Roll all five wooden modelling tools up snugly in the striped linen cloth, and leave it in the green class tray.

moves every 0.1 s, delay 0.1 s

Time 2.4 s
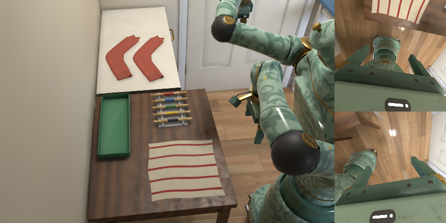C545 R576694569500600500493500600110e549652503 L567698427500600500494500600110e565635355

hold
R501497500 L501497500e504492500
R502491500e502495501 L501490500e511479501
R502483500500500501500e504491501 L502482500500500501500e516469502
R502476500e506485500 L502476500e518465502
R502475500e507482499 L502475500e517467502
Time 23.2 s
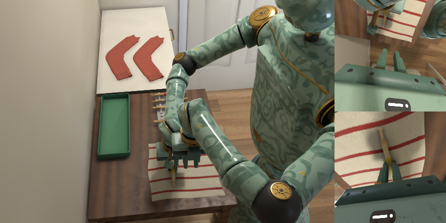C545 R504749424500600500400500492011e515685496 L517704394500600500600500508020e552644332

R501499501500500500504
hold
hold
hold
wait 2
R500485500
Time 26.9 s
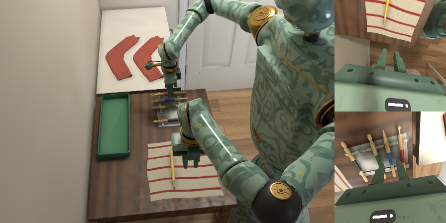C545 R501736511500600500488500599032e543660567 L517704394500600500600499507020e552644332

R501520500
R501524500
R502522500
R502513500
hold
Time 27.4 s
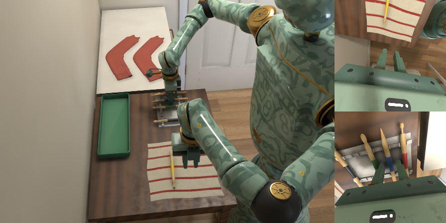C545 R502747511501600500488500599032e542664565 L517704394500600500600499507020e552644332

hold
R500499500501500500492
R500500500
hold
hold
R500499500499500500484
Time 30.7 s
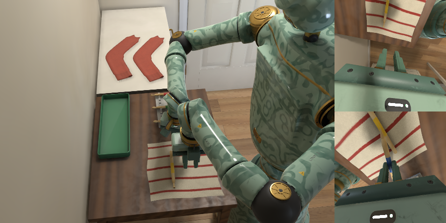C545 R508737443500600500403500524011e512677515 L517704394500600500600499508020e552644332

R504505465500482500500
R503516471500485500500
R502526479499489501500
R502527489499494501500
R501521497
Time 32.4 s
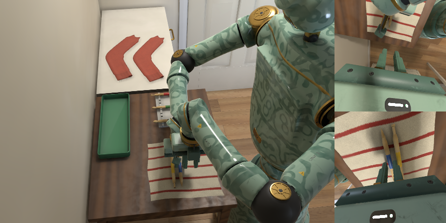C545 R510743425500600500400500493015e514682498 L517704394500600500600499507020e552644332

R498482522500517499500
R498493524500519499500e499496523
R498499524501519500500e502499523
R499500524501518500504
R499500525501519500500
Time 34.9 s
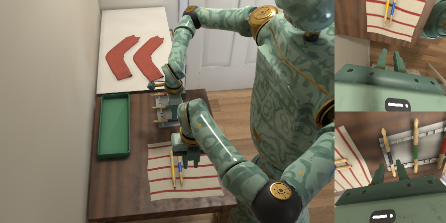C545 R505737481500600500488500599032e526668550 L517704394501600500600499508020e552644332

R499520500
R499524500
R499521501
R500513501
hold
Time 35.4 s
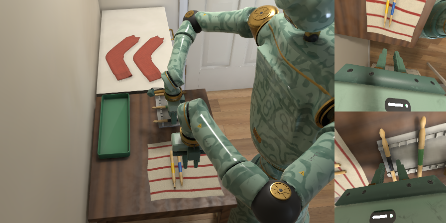C545 R505746481500600500488500599032e527672548 L517704394500600500600499507020e552644332

hold
R500499499500500500492
hold
hold
R501500500500500500484
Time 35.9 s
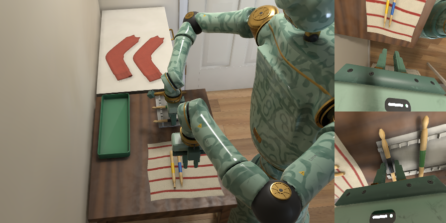C545 R504747481500600500488500599024e527673548 L517704394500600500600499507020e552644332

hold
hold
hold
R500500501500500500496
hold
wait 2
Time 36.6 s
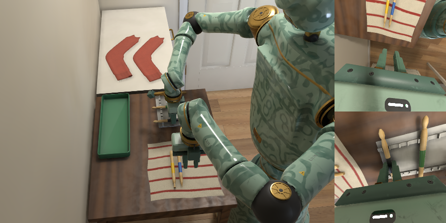C545 R504747481500600500488500599011e527673548 L517704394500600500600499507020e552644332

R501486499
R501474496500498500500
R501475488500491500500
R501484480500484500500
R500491476500482500500
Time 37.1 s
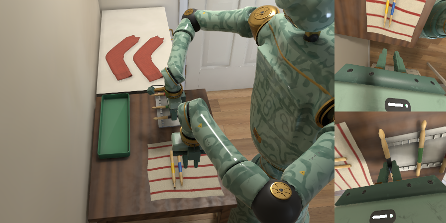C545 R505738478500600500479500598011e525670548 L517704394500600500600500507020e552644332

R500496476500482500500
R501498476500481500500
R502499476500481500500
R502500476500482500500
R501500476499482500500
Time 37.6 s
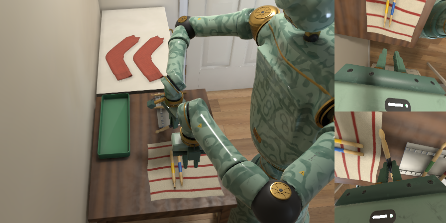C545 R505737465500600500446500584011e518672537 L517704394500600500600499507020e552644332

R501499476499482500500
R501499477500482500500
R502499477500481500500
R502499476499481501500
R501499476499482501500
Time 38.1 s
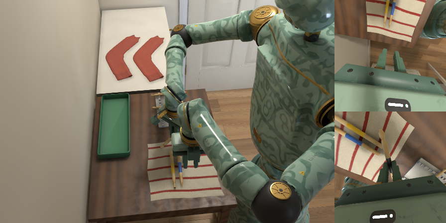C545 R506737452501600500420500560011e514674525 L517704394500600500600499507020e552644332

R501499476500482500500
R501499476500482500500
R501500476499482500500
R501500476499481500500e499508478
R502500476500481500500
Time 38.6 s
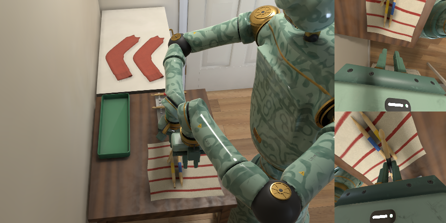C545 R506737438500600500404500529011e512676512 L517704394500600500600499508020e552644332

R502500476500482501500
R501503477499482501500
R501510480499484500500
R501516484500487500500
R501519491500493501500
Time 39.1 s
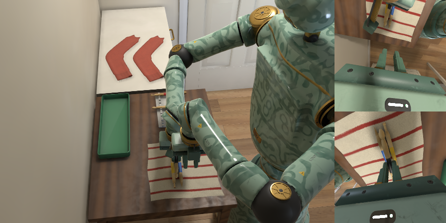C545 R507740426501600500400501497011e512679500 L517704394500600500600500507020e552644332

R501518497
R501511500499500500500
R500504501500499500510
R500500501500500500504
hold
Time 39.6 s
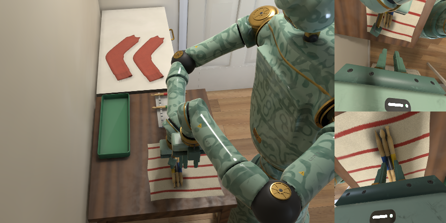C545 R507746425500600500400500492019e514684497 L517704394500600500600499507020e552644332

hold
hold
hold
R500486500
R500473503500502500500
R500473513500508500500
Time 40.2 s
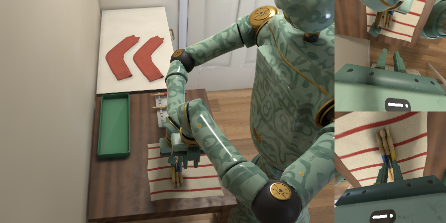C545 R507742425500600500400500493015e514683497 L517704394501600500600499508020e552644332

R499481525500514500503
R498490531500517500500
R499497533501518500500
R499500533501519499500
R499500532500519499504
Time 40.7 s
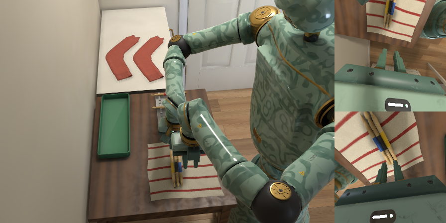C545 R506736439499600500402499521018e511676510 L517704394500600500600499507020e552644332

R499500533500519500500
R499500532501518500500e508499530
R498500532501518500500
R498501532501518500503
R499501532500518499500
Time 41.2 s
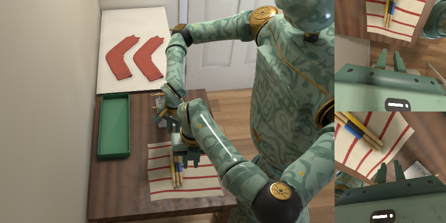C545 R505736455500600500414500551022e515674527 L517704394500600500600499507020e552644332

R499500532500518499500
R499500532500518500500
R498500532501518500504
R498499532501518500500
R499499532500518500500
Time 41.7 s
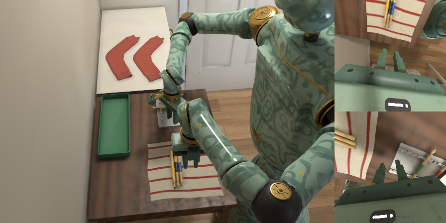C545 R504736474500600500439500579029e522671543 L517704394500600500600499508020e552644332

R499500532500518500500
R498501532500519500503
R499500532501519500500
R499500532501518500500
R499500531500517500500
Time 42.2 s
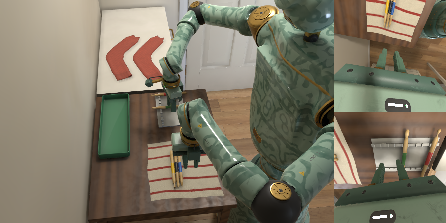C545 R503736492500600500470500595032e531667556 L517704394500600500600499507020e552644332

R499500528500516500500
R499500517500510500500
hold
R500499500
hold
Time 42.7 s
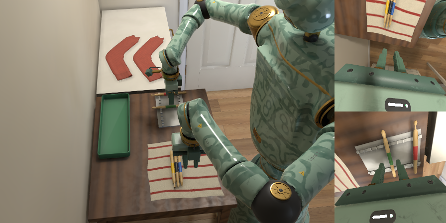C545 R502737501500600500488500599032e538664563 L517704394500600500600499508020e552644332

hold
hold
R501510500
R501520500
R502524500
R502522500
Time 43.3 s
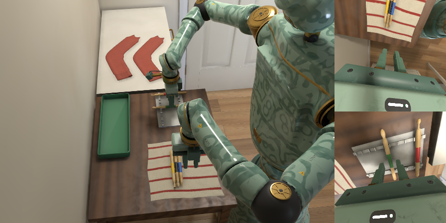C545 R502742501500600500488500599032e538665562 L517704394500600500600500507020e552644332

R501513501
R501504500
hold
R501499500500500500492
R500499500
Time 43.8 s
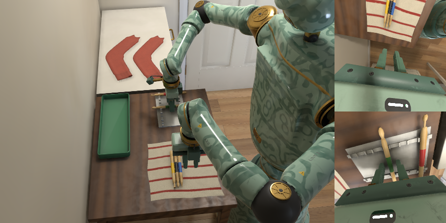C545 R503747501500600500488500599032e537668561 L517704394500600500600500507020e552644332

R500500500
hold
hold
R500499500500500500484
hold
hold
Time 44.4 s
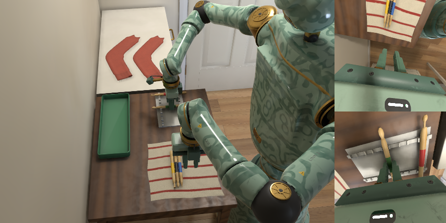C545 R503747501500600500488500599011e537668561 L517704394500600500600499507020e552644332

hold
R501500500500500500496
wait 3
R500486499500499500500
R500474496500497500500
R501475485500491500500
R501483474500485500500
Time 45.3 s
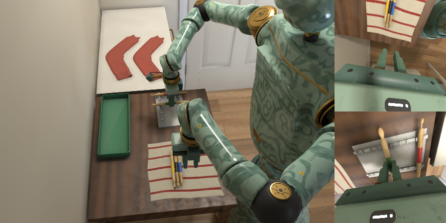C545 R503740500500600500485500599011e537666562 L517704394500600500600500507020e552644332

R500491468500482500500
R501497466500482500500
R501499467500482500500
R502499467500481500500
R502499468500481500500
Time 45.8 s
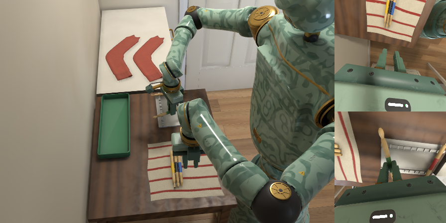C545 R503737482500600500453500588011e528669552 L517704394500600500600499507020e552644332

R501500468500481500500
R501500468499482500500
R502499467499482500500
R502499467500481501500
R501499467500481501500
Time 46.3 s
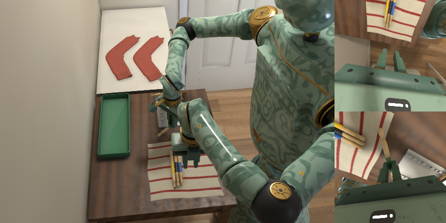C545 R504737465500600500425500566011e519673537 L517704394500600500600500507020e552644332

R501499468499482500500
R501499468499482500500
R501499467499482500500
R502499468500482500500
R502499468500481500500
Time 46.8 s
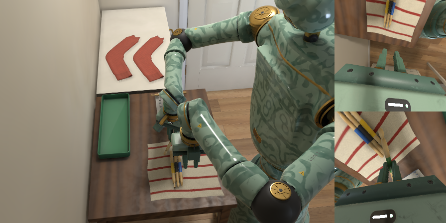C545 R505737447501600500407501536011e513676521 L517704394500600500600499507020e552644332

R501500468499481501500
R501501467499481501500
R502502468500482500500
R501509472500484500500
R501517478499487501500
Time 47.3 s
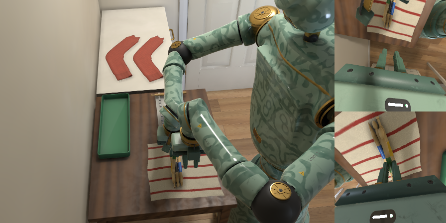C545 R505737431500600500400500505011e512678503 L517704394500600500600499507020e552644332

R501520488499493501500
R500518497
R500511500
R501504501500500500510
R501500500500500500504
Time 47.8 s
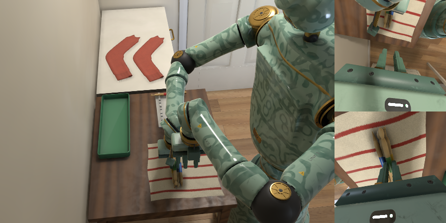C545 R505746425500600500400500492011e514684497 L517704394500600500600499507020e552644332

hold
hold
R500500501
hold
hold
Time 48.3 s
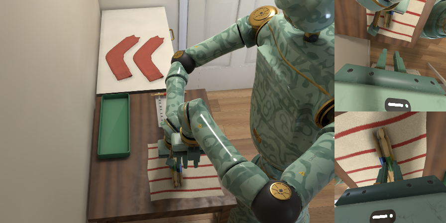C545 R505746425500600500400500492015e514684497 L517704394500600500600499508020e552644332

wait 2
R500486500
R500473503500502500500
R500473516500508500500
R500481531500514500503
R499490539500517499500
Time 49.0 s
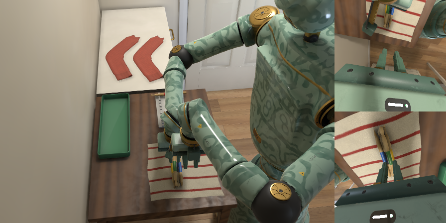C545 R505738428500600500400500498015e512679501 L517704394500600501600499507020e552644332

R499497541501518499500
R499500541501519500500
R499501541501519500504
R499501542500519499500
R498500542500518499500e513497538
